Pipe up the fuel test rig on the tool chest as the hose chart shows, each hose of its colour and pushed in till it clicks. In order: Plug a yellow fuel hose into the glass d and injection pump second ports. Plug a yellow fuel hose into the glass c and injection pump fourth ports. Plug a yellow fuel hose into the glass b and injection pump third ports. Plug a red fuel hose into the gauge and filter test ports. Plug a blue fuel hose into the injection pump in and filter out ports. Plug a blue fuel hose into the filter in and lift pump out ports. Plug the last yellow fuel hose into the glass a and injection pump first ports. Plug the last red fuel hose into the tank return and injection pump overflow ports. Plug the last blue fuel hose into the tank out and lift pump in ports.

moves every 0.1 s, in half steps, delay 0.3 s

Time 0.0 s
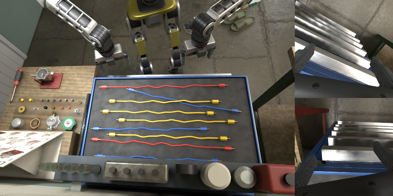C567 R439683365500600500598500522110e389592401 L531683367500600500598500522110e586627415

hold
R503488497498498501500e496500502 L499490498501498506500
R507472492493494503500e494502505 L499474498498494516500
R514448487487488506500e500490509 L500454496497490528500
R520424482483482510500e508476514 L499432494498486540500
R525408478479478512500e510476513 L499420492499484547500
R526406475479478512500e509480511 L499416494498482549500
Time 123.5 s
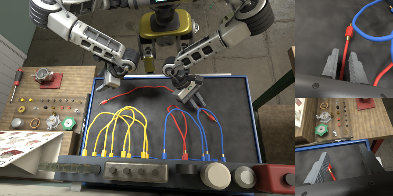C567 R427666337426567499498500600059e410594363 L532684310553567447429500429022e561608352

hold
hold
hold
L498500505
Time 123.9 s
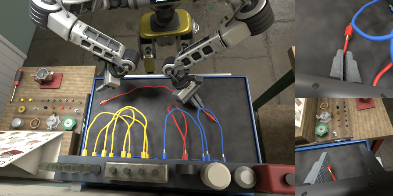C567 R427666337426567499498500600059e410594363 L531684310552567447429500429005e561608352

L495496513500496500500
L498494525500486500500e487494501
L507494534500474500500e485496500
L518498540500462500500
L526500543500456500500
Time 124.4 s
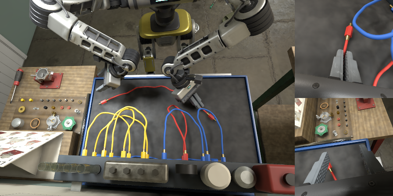C567 R427666337425567499498500600059e410594363 L531684311553567448430500428005e561608352

L527502545502454499500
L526502543502456499500
L520500535500464500500
L514500527500476500517
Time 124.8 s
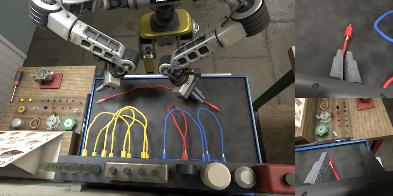C567 R427666337426567499498500600059e410594363 L534683319564567463450499413005e559608351

L508500512500488500500
L502500504
L500500500
hold
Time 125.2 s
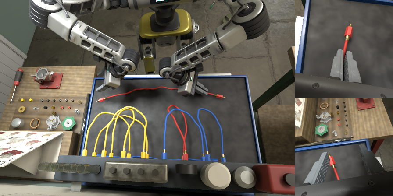C567 R427666337426567499498500600059e410594363 L538683327571567481474500403010e560610351

L502492499
L505482498500502500500
R500502500 L518466492500506500500
R500506500500502500521 L535456484500510500540e536462517
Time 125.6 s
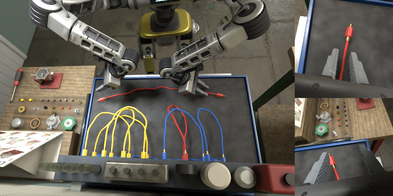C567 R427666337426567499498500600059e410594363 L539683328572567482476500403022e560611351

R501508502 L554452478500512500540e553458524
R501510502 L561456475500514500540e561464527
R501508502 L550466480500514500525
R498506501 L534476487500510500500
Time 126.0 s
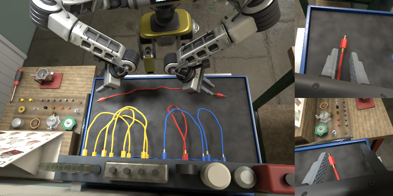C567 R427667337426567499499500600079e410594363 L544676325571567478471500404039e565605353

L516488493
hold
R500500500497500499500
hold
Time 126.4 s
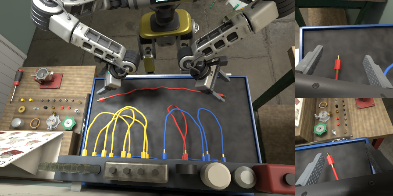C567 R427669337425567499499500600080e411595362 L554669322568567472463500407080e576599358

R500500500500500500500
R501500497500500500460 L498502501500500500460
R499506487500492500460 L496516506500494500460
R495516474500484500460e505502496 L493534510499488498460
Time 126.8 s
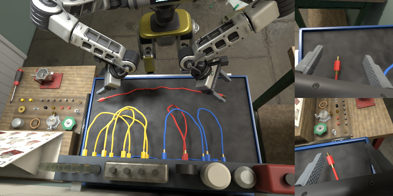C567 R427669337426567499499501600080e410595362 L554669321569567472463500407080e577599358

R490526458503474501481 L493548510501486497480
R490534448501468502500 L494554507502490499500
R492540458500472500500 L498548505500494500500
R496542471499480498500e491530489 L499536503
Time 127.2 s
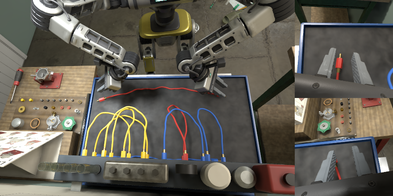C567 R426671333426567493491500600021e411596362 L553674323571567476468500405021e575602356

R498538486e488538488 L500524500
R500534496500496500500e491534489 L500516500
R500524500e500520491
R500514500
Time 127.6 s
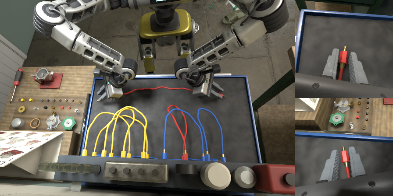C567 R424680325428567480473500596021e410600359 L552683323572566479472500404021e571608353

R500508500
hold
hold
R500502500500500500479 L500502500501500502479
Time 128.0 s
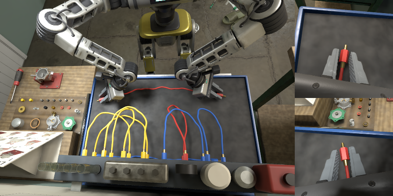C567 R424684325428567480472500596021e409605357 L552684323572566479472500404021e571609353

hold
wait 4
R501490502 L500490500
R503472501501498497500 L499472498502502499500
R505442496498490496500 L498442496500510500500
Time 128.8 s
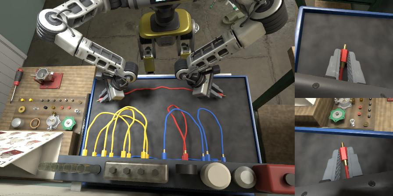C567 R424684325428566479472500596014e409605357 L552684324571567479472500404015e571609353

R510420493497482497500 L499418492500520500500e519444529
R526404480495474494500 L502404479500532500500e528436538
R542400466494466492500 L505400467500538500500e538440544
R556402455492464493500 L508402455499540498500
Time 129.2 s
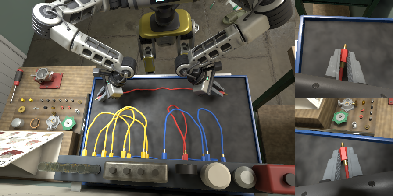C567 R425676324430568475468501595014e407602360 L552676323570567476467500406015e573605354

R565410449492462493500 L510408445499540498500
R576426439491460491500e516472510 L512426435500544500500
R585446431491456489500e520482500 L512446429500550500500
R595470424491450489500e518498487 L512470420498554501500
